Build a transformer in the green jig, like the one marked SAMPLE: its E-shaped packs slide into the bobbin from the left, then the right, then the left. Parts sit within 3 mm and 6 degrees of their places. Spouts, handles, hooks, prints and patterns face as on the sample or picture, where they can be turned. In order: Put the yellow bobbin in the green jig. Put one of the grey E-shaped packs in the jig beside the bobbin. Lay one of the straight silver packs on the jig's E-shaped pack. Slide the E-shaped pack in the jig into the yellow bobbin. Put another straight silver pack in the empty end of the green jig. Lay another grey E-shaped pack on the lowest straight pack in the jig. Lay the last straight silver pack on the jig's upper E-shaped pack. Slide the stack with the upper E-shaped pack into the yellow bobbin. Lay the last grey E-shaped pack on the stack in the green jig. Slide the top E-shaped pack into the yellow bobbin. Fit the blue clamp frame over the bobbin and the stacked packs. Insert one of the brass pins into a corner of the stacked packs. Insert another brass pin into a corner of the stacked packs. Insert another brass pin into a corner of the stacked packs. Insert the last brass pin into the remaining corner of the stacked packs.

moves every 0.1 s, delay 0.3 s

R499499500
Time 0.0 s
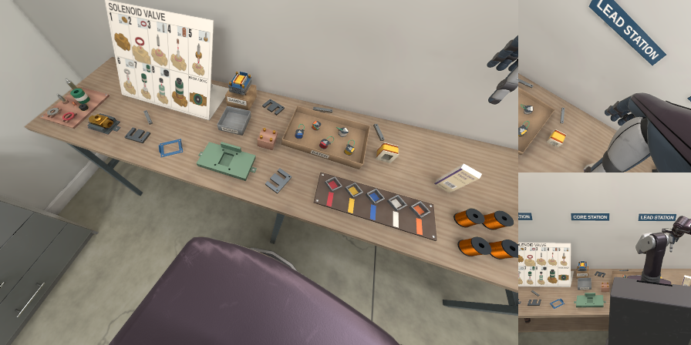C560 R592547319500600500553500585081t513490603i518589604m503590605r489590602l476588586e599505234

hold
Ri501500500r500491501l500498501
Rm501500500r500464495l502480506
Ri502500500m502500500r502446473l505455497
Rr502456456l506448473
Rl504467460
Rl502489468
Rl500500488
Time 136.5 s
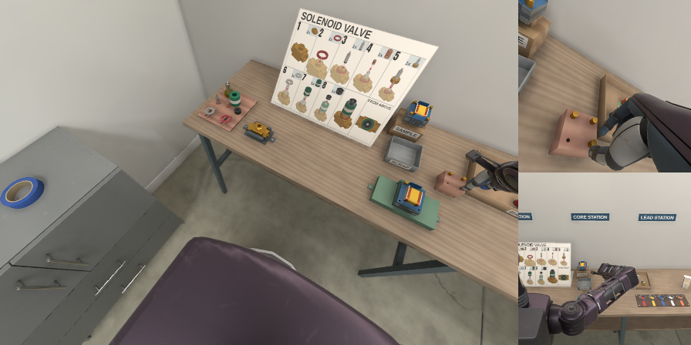C560 R641619308500600500584500554008t513525604i513554606m505537562r491534556l482533550e612547234

hold
hold
hold
hold
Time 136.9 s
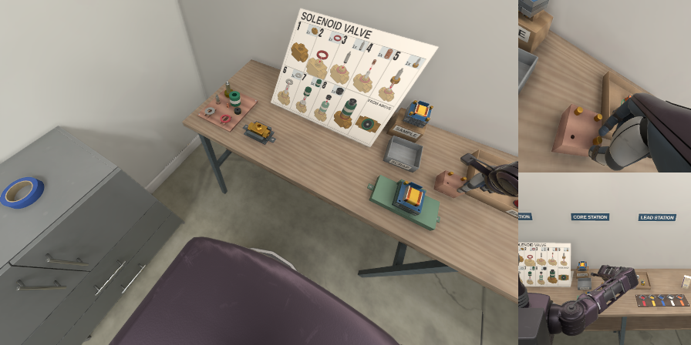C560 R641622308500600500584500554008t513525604i513554606m505537562r491534556l482533550e612548234

Rt500505500i501494500
hold
Ri500494500
Rt499504500i500494500
Rt499501499i500497499
Rt500506498i501493497m500500499r500500499l501500499
Rt501511496i502489495m500500497r500500497l501500498
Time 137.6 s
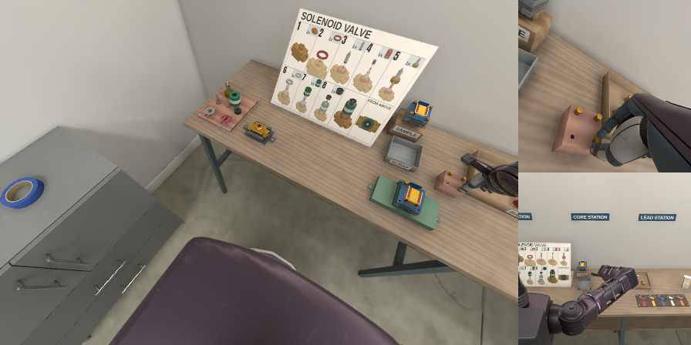C560 R641622308500600500584500554001t513529605i513549606m505537562r491534556l482533550e612548234

Rt502514495i503487495
R498499500i502488495m500500497l501500498
Rm500500497r500500498l501500498
Ri501487495r500500498
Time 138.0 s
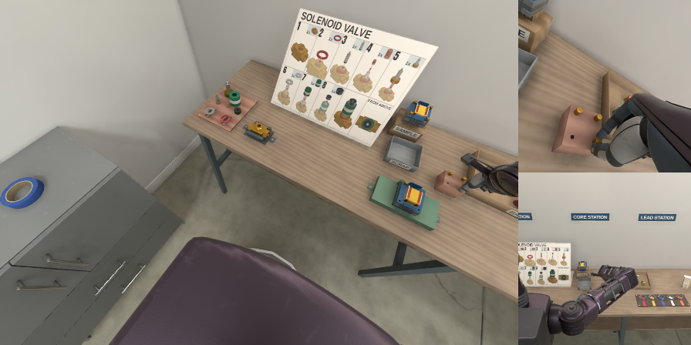C560 R641622308500600500584500554000t513530604i514547605m505537560r491534554l482533549e612548234

R499499500m500500497r500500498l500500498
hold
R499498500m500500498r500500498l500500498
R499495500m500500498r500500498
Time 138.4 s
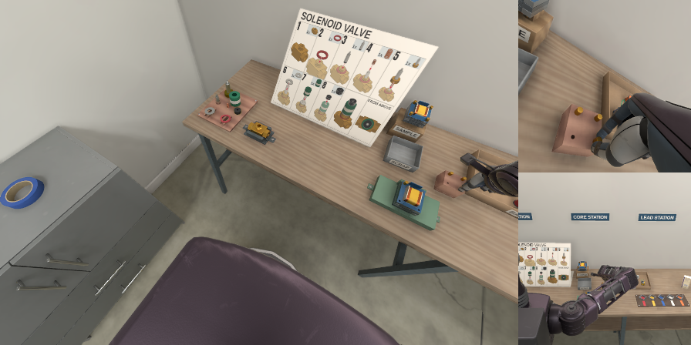C560 R641622308500600500584500554000t513531604i513547605m505537557r492534551l483533546e612548234

R499490500
R498482499
R495476499500498500500m500501498r500501498l500501499
R484474497500491500500
R471475495500482500500e503486479
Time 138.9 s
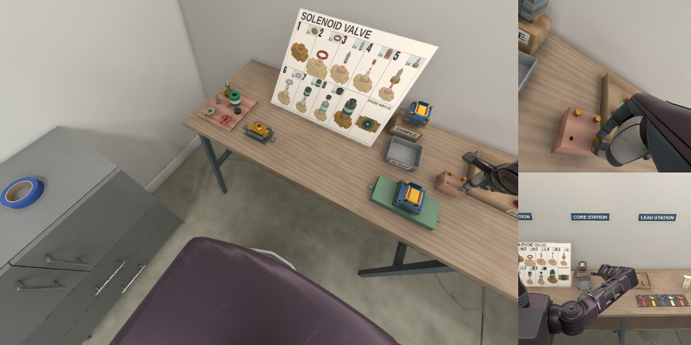C560 R641621308500600500584500554000t513531604i513547605m506537555r492533550l482533544e612548234

R453480493500471500500e503488474
R441486491500464500500e502491473
R443497491500466500500
R454505492499473501500
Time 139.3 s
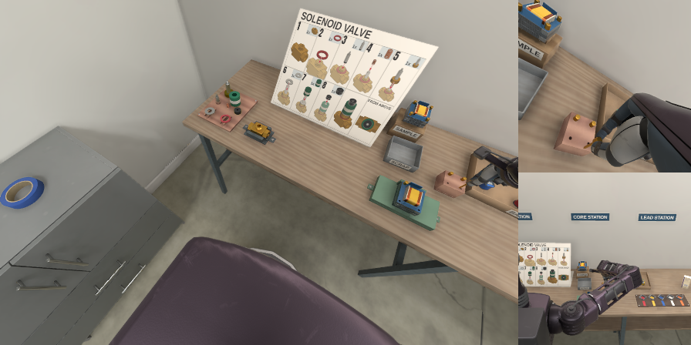C560 R636611307500600500577500564000t513531604i513547605m506538553r492534548l482534543e613543228

R472510496499483501500
R487511498500492501500
R496508499
hold
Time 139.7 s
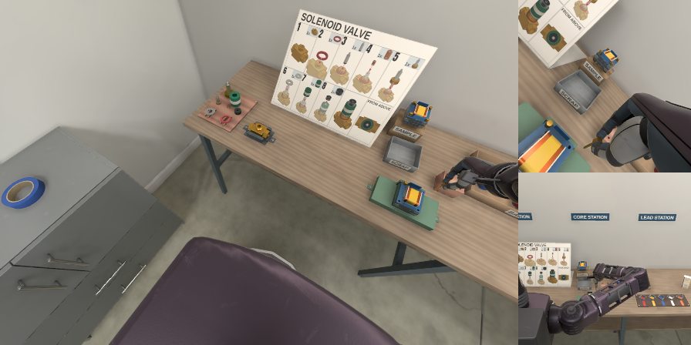C560 R614608304501600500541499591000t513531604i513547605m506538553r492534548l482534543e614541220

hold
hold
R500500502
R501500503
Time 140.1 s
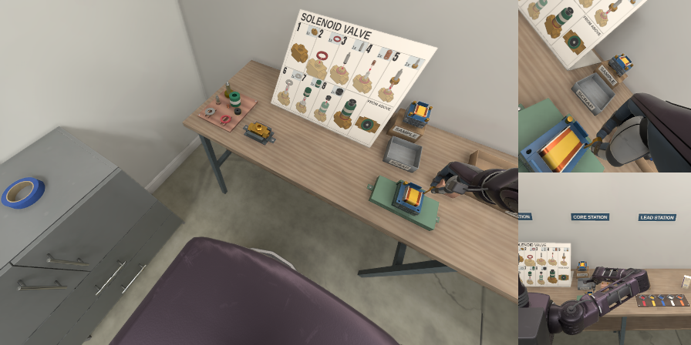C560 R611612303500600500535500594000t513531604i513547605m506538553r492534548l482534543e614543219

R502501504
R503501504
R502503504
R501504503
R500504501
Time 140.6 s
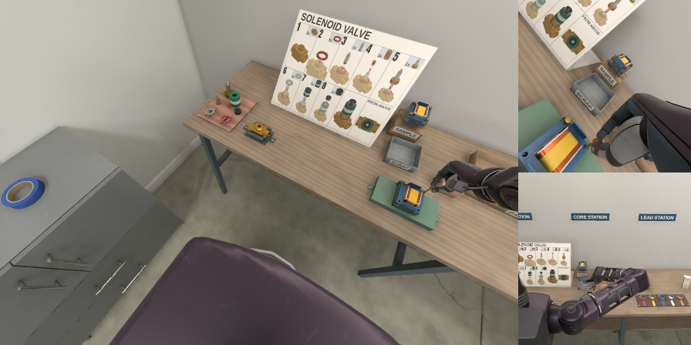C560 R612612304500600500535500594000t513531604i513547605m506538553r492534548l482534543e614543220

R499503500500500499500
R499502500
hold
hold
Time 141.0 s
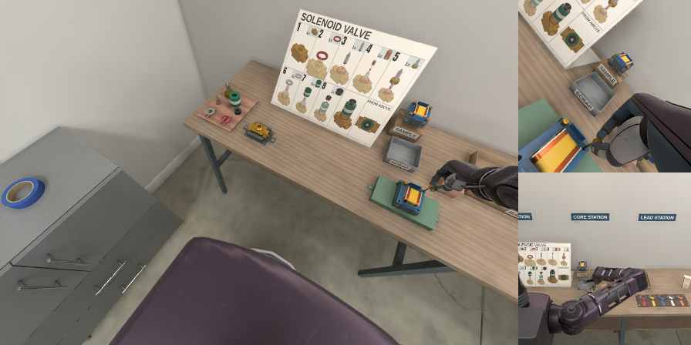C560 R613613306500600500535500594000t513531604i513547605m506538553r492534548l482534543e614544222

hold
R499502500
R499505500t503512496r500501499l500501499
R499509499
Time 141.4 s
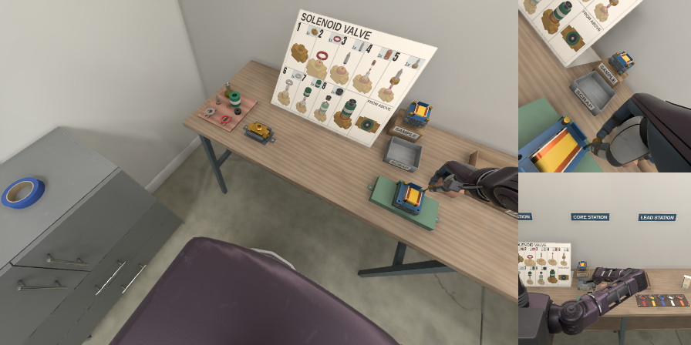C560 R613614306500600500535500594000t513531604i513547605m506538553r492534548l482534543e614544222

R499511499
R499513498
R499515498
R499515498t500512496r500501500
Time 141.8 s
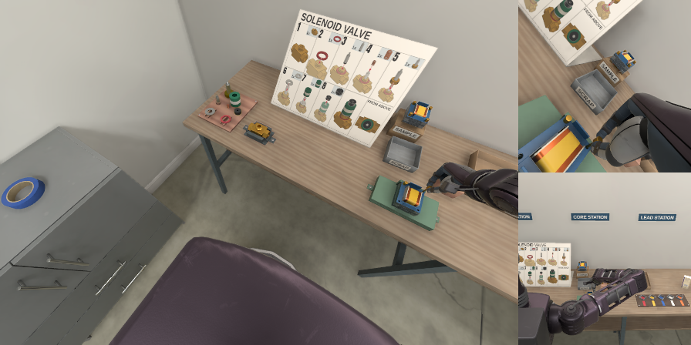C560 R613616306501600501535499594000t513531604i513547605m506538553r492535547l482535543e614545223

hold
hold
hold
R500506499t501506499i501493498
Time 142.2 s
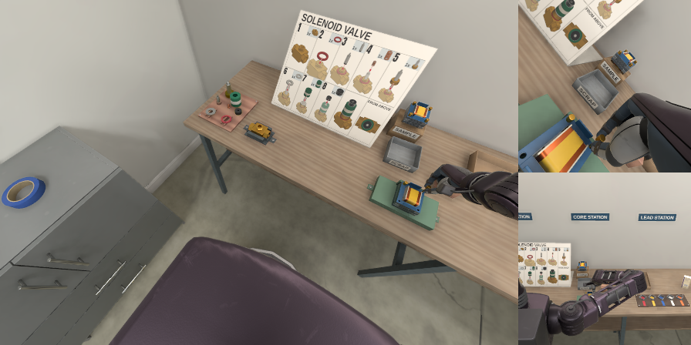C560 R613618306501600502535498594000t513531604i513547605m506538553r492535547l482535542e615546223

R499500501498500500500t501500500i500499500e499493505
R498491503496500497500t500497500i499504500e499490507
R496489502493500495500t500495500i499505500e498488512
R496492501495500496500e499494507
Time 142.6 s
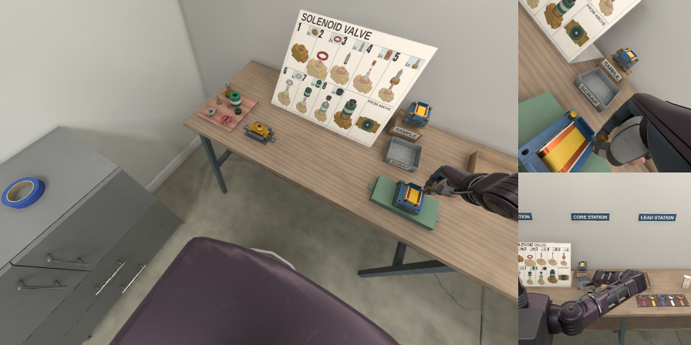C560 R613618306501600500535499594000t513532604i514546605m506538552r492536547l482535542e614547223

R498497501498500498500t500498500i500504500m500500501e499496504
Rt500499500i500503500m500499504r500499504l501498502e500499500
R499499500t500499500m500498506r500499503l500499504
Rm500499503r500498506l500499503
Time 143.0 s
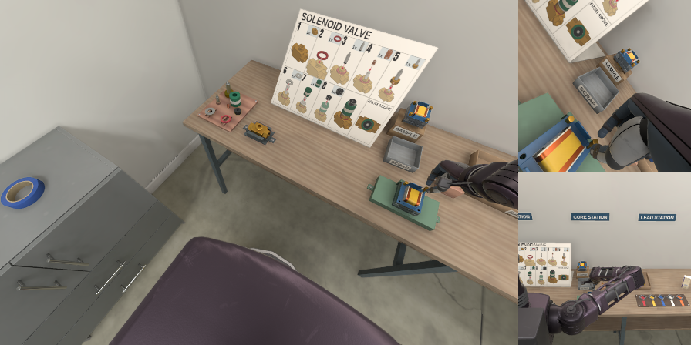C560 R612615306505600494535504594005t513527604i513551605m506538552r492536547l482535542e614543226

Rt500498501m500498504r500500503l500499505
Rm500499503r500500503
R503498501500502500500r500500502
R511495503501506500500m500500502r500499502
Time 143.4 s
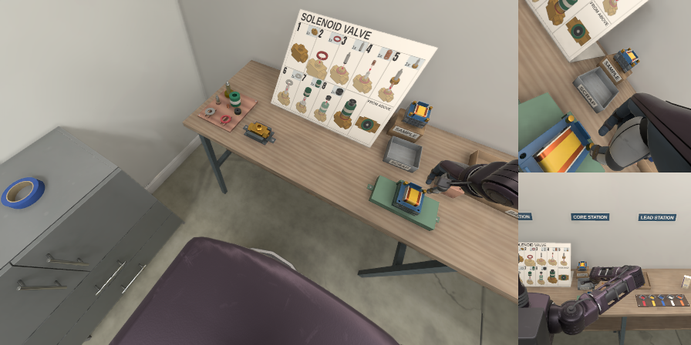C560 R612615306505600494535504594006t513526604i513554605m506536557r492534552l482533546e613542226

R525493508502514501500r500500502l500500501
R543494513503524501500m500501501r500500501
R557498516503531501500
R562502517504533501500m500501501
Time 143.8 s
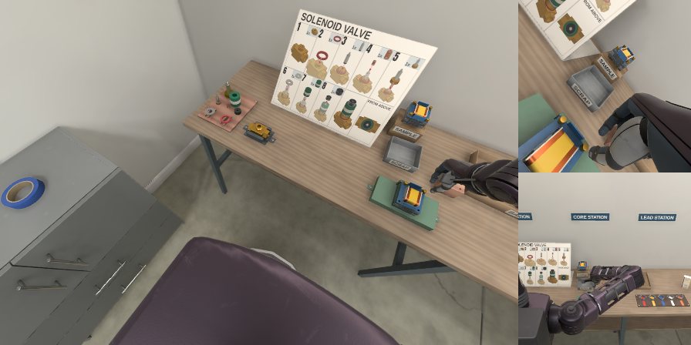C560 R615614307505600494540503591007t512525605i513554605m506535560r492534554l482532549e613542227

R555504515504530501500e493507529
R537504511503521500500e494508526
R520502506502512499500e496506516
R508501502501506499500
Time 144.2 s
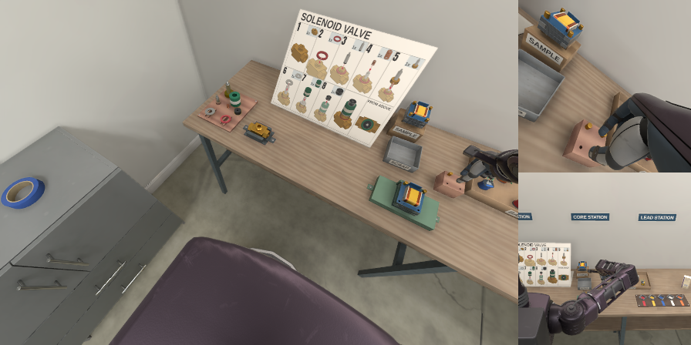C560 R638614313500600498575501567008t512525605i513554605m506536561r492534555l482532550e612545234

hold
hold
hold
R498503499
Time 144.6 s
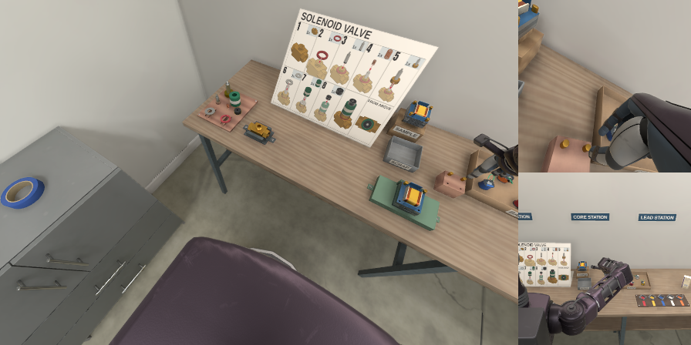C560 R646615316500600500584500554008t512525605i513554605m506536562r492534555l482532550e610546241

R498507499
R498512498
R498514499
R498512499
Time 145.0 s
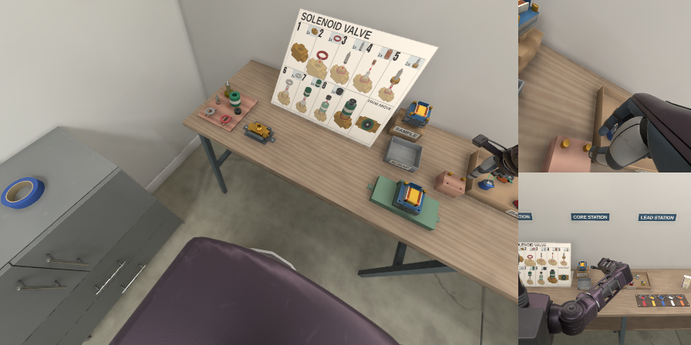C560 R646615316500600500584500554008t512525605i513554605m506536562r492534555l482532550e610547241

R499508500
R499503500
hold
hold
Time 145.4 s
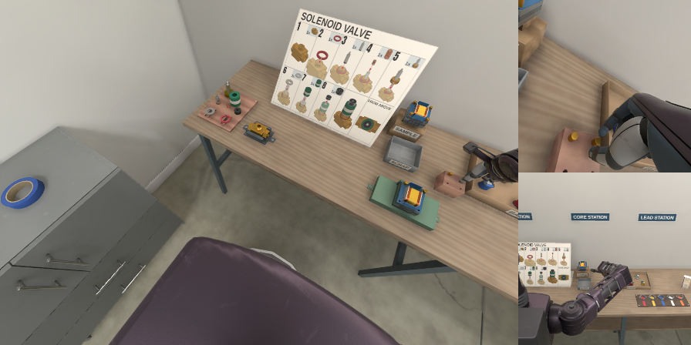C560 R646621315500600500584500554008t512525605i513554605m506536562r492534555l482532550e610550242

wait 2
Rt500506500i500496500
hold
Rt500506500i500495500
Rt500506499i500495500
Rt500506499i501495500
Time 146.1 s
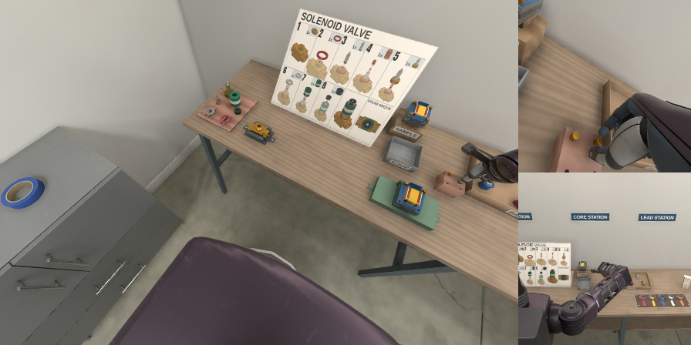C560 R646622315500600500584500554008t512525605i513554605m506536562r492534555l482532550e610550242

Rt501505498i501495498
Rt501510496i502491496m500500498r500500498l501501498
Rt501514495i502487494m500500497
Rr500500497
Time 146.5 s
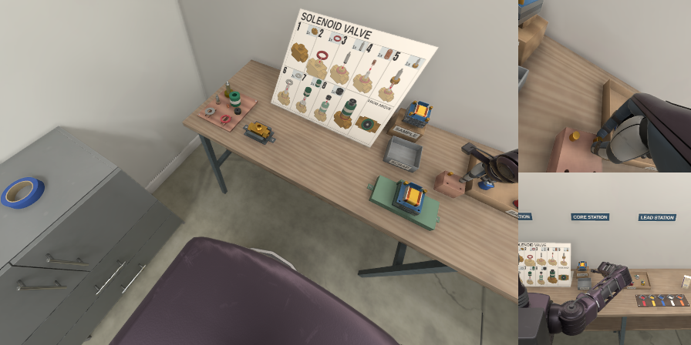C560 R646622315500600500584500554000t512531605i513549606m506536562r492534555l482532550e610550242

Rt502513495m500500497l500500498
Rr500500498
Rm500500497r500500498l500500498
hold
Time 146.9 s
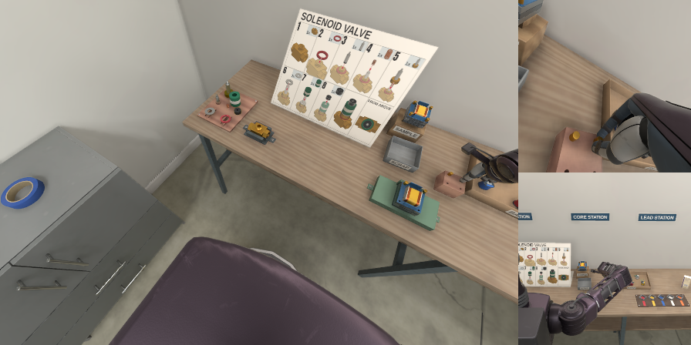C560 R646622315500600500584500554000t512532604i513548605m506536560r492534553l482533548e610550242

Rm500500497r499500498l501501498
R499497500
R499494500m500500498r500500498l500500498
R499489499
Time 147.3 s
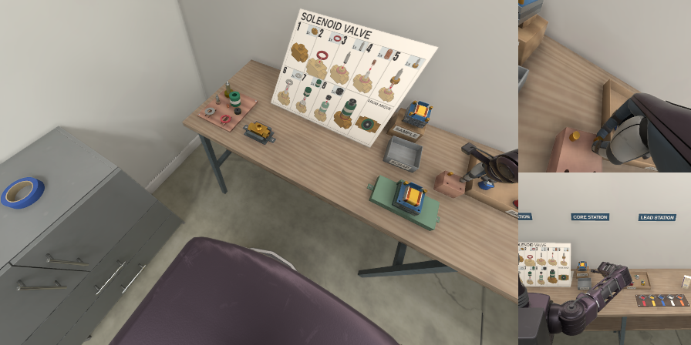C560 R646622315500600500584500554000t512532604i513548605m506537556r492534551l482533546e610550242

R499482499
R495477498500499500500m500501499r500501499l500501499
R488476494500498500500
R477480488500496500500e505485478
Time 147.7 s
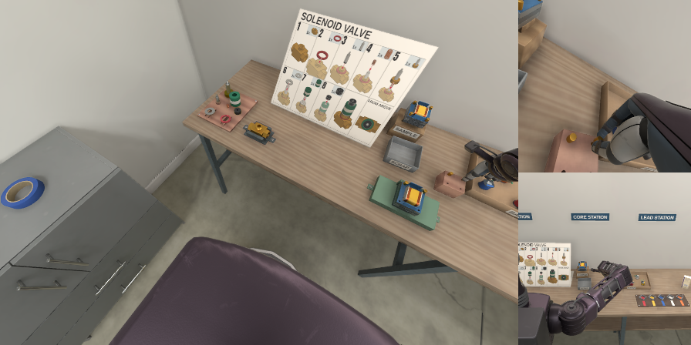C560 R646619315500600500584500554000t512532604i513548605m506537554r492534549l482534544e610549242

R464484480500494500500e506486473
R453488474500493500500r499501499e506489466
R447491470500492500500e505494465
R445494469499491500500e503497469
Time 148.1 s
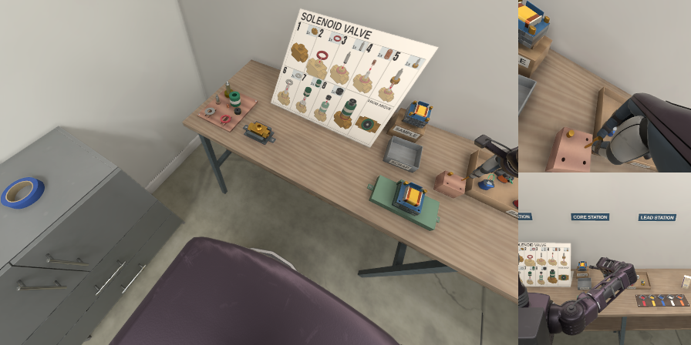C560 R640611312500600500582500557000t512532604i513548605m506538553r492535548l482535543e612544236

R445496470499491501500e501497474
R450500473499492501500
R462506479500494501500
R475510487
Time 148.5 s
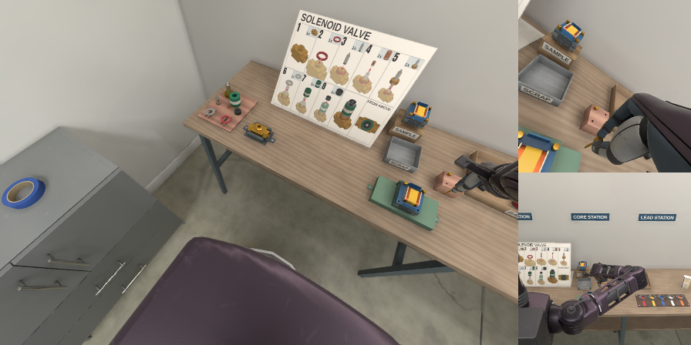C560 R621608302501600500576499565000t512532604i513548605m506538553r491536547l482535543e614541223

R487512494499498500500
R495509498499499500500
hold
hold
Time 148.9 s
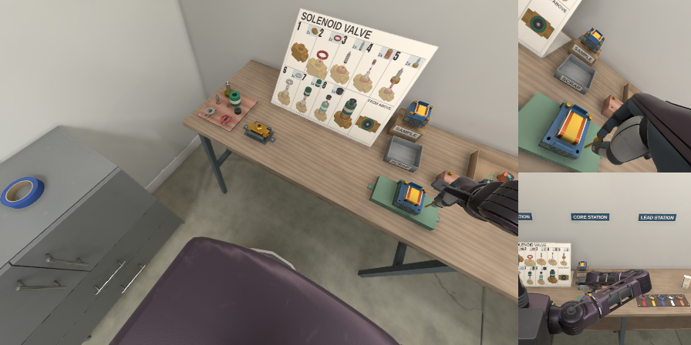C560 R605609293500600501570499571000t512532604i513548605m506538553r491536547l482535543e614542217

hold
R500502501
R501504501
R501506501
R500505500
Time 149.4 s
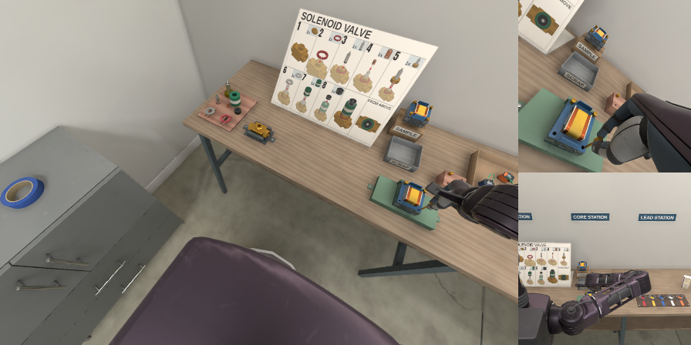C560 R604611292500600500570500572000t512532604i513548605m506538553r491536547l482535543e614543217

R499504500
hold
hold
Rt503513495r500501500
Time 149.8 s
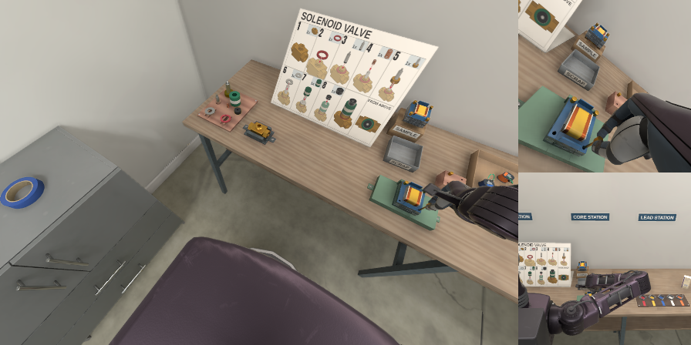C560 R605613292500600500570500572000t512532604i513548605m506538553r491536547l482535543e614544218

hold
R499500500
R499502500
R499507500
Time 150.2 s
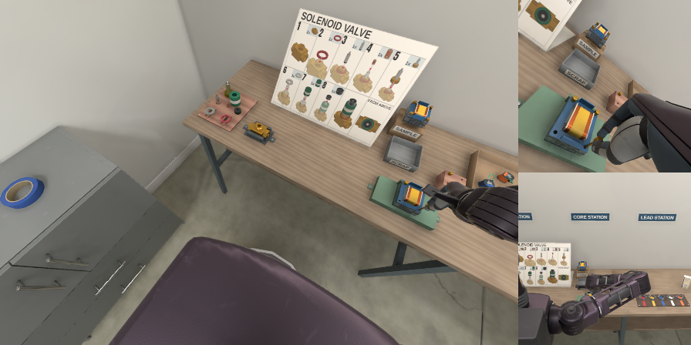C560 R605614292500600500570500572000t512532604i513548605m506538553r491536547l482535543e614544218

R498511500
R498512500
R499511500
R499508500
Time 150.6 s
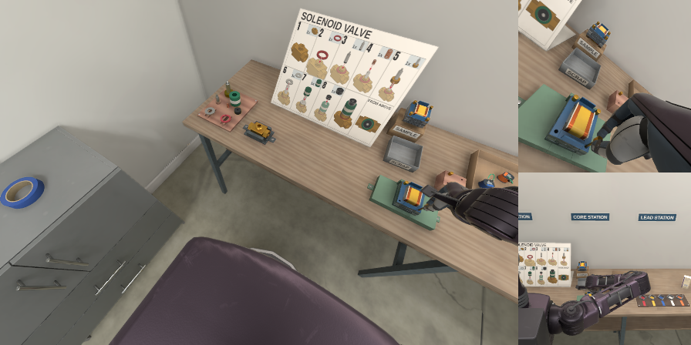C560 R605615292500600500570500572000t513532604i513548605m506538553r491536547l482535543e614545218

hold
hold
hold
Rt501506498i501493498
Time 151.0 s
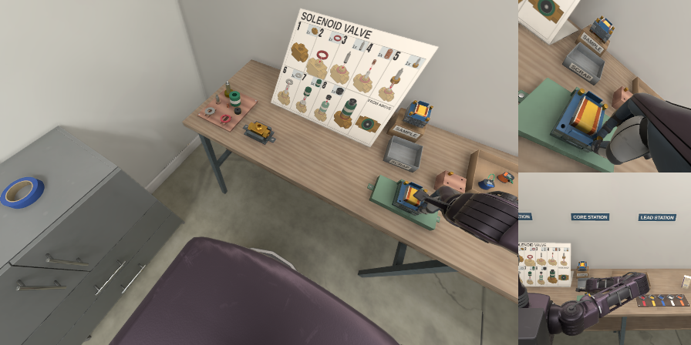C560 R605620292500600500570500572000t513532604i513548605m506538553r491536547l482535543e614547219

Rt500499500i500499500
Rt500498500i500502500
Rt500496500i500504500
hold
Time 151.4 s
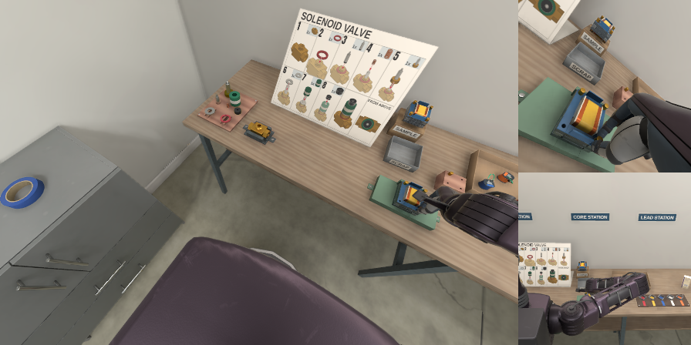C560 R605620292500600500570500572000t513532604i513549605m506538553r491536547l482535543e614547219

hold
Rt500497500m500500502r500498502l500500502
Rm500500505r500499502l500499503
Rm499499504r500498505l500498505
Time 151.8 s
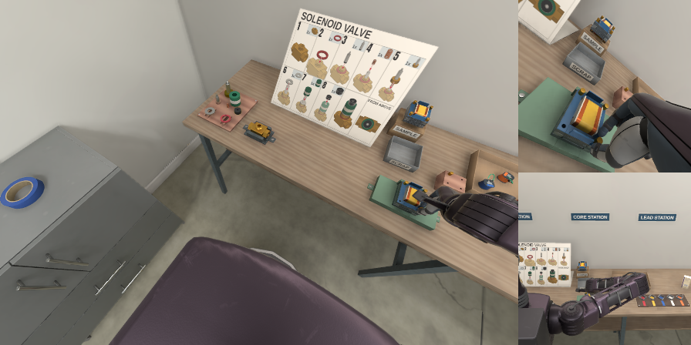C560 R605620292500600500570500572004t513528604i513552605m506538553r491536547l482535543e614547219

Rr500499503l500499503
R499498500m500498504l500500503
R499494500r500500502l501500501
R499491500m500499503l501500501
R499491500l501500501
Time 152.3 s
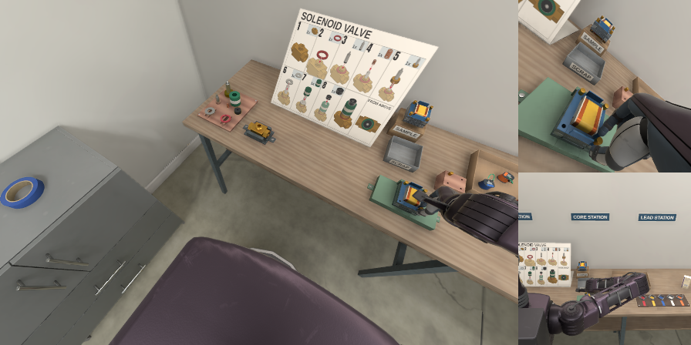C560 R605620292500600500570500572007t513525604i513553605m505537557r491534552l481533547e614547219

R499493500m500501501r500500502l500500501
Rm500501501l500500501
hold
Rm500501501r500500501
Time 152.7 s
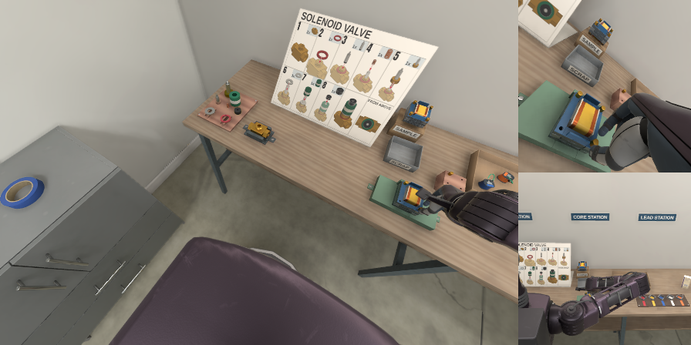C560 R605617292500600500570500572006t513525604i513553605m505535561r491534553l482533549e614546219

hold
R500499501t500499500i500501500
R503495503500501500500e500494501
R508490507500502500500
R520488517500504500500i499500500
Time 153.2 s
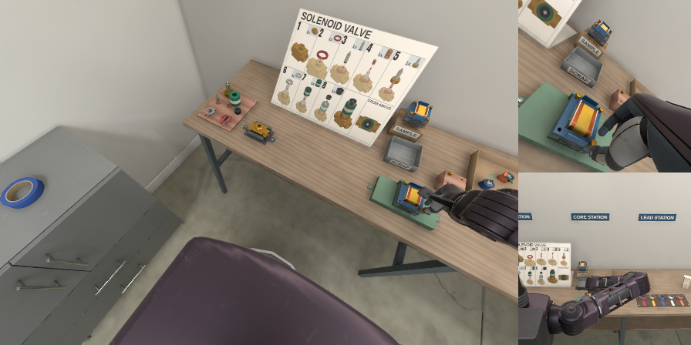C560 R605616292500600500570500572007t513525604i513553605m506537562r491534555l482533550e614546218

R533490527500506500500
R544494537500509500500
R550500541500510499500e495498537
R550504542500510499500e492501543
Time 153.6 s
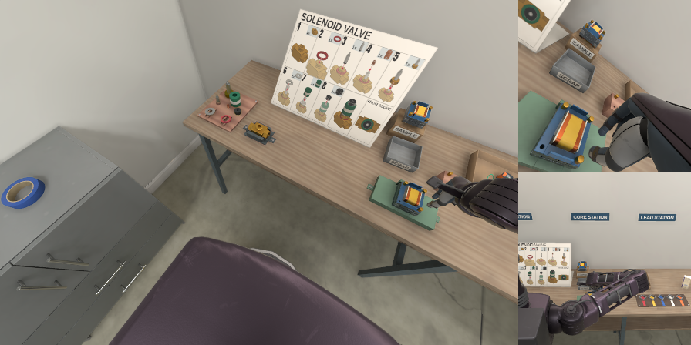C560 R611613297500600500572500569008t513524604i513554605m506537562r492534555l482533550e614544220

R547505538501509499500e491508542
R535504529501507499500e491509532
R522504517501504499500
R510502508
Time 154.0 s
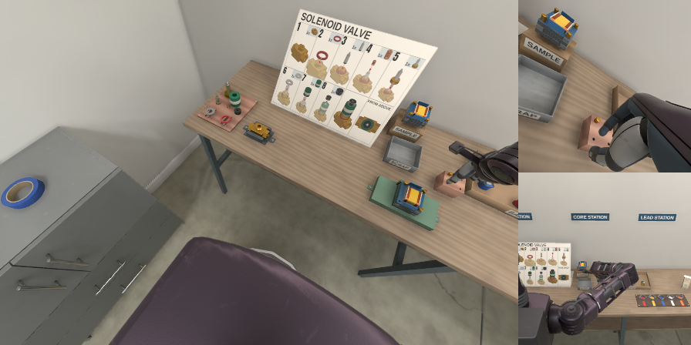C560 R628613311500600499580501560008t513524604i513554605m506537562r491534555l482533550e612543234

hold
hold
hold
hold
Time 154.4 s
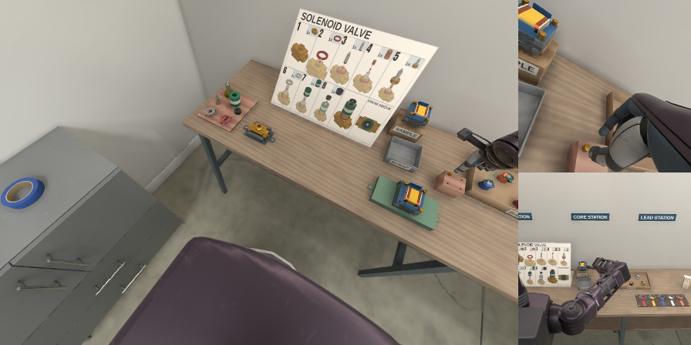C560 R639615320500600500584500554008t513524604i513554605m506537562r491534555l482533550e609546244

R498503499
R498508499499501500500
R498512499
R498514499
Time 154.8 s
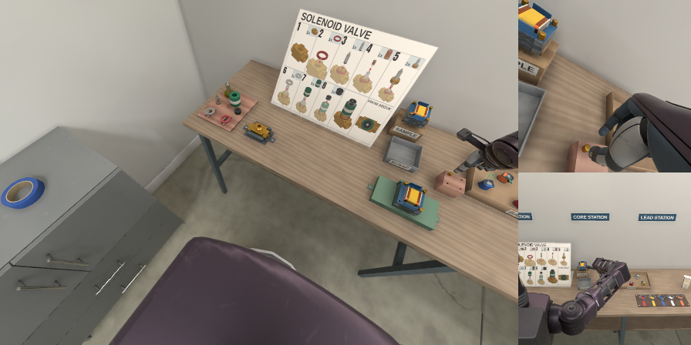C560 R639615320500600500584500554008t513524604i513554605m506537562r491534555l482533550e609546244

R498512499
R498508499
R499503500
hold
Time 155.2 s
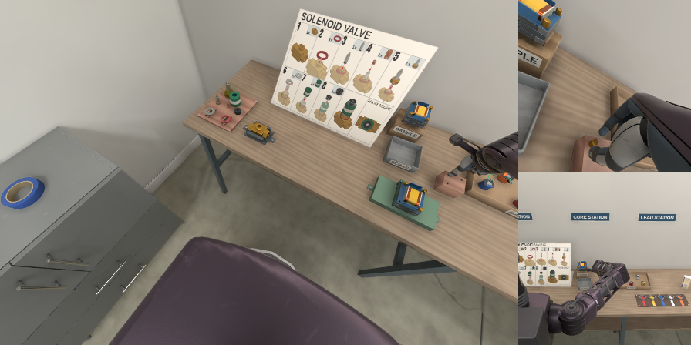C560 R639620319500600499584500554008t513524604i513554605m506537562r491534555l482533550e609548245

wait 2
Rt500504500i501495500
hold
Rt500504500i501495500
Rt500504500i501495500
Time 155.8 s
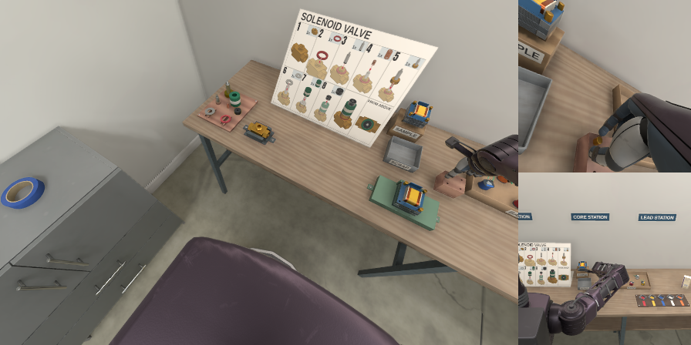C560 R639622320500600500584500554008t513524604i513554605m506537562r491534555l482533550e609550246

Rt500504500i500495500
Rt500501500i500497500
Rt500504498i500494497m500500499
Rt501509496i502489495m500500497r500500498l500500498
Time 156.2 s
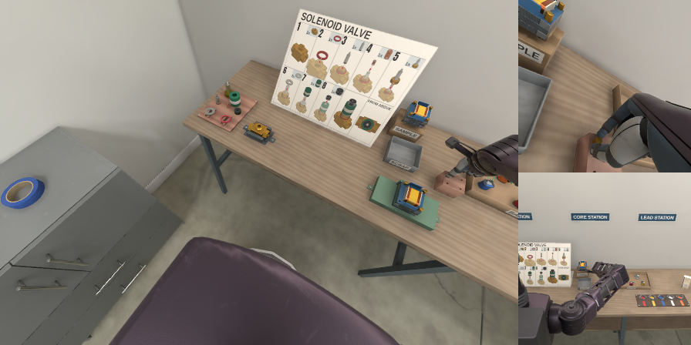C560 R639622320500600500584500554002t513529604i514549606m506537562r491534555l482533550e609550246

Rt501513495i502487494l501500498
Ri502488495m500500497r500500497
Rm500500497l501501498
Rr500500498
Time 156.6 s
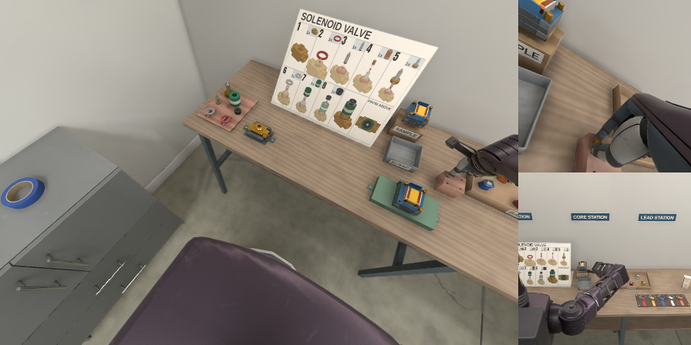C560 R639622319500600500584500554000t513529604i514547605m506537561r492534555l482533549e609550246

Rm500500497r500500498l500500498
hold
Rm500500497r500500498l500500498
hold
Rm500500498r500500498l500501498
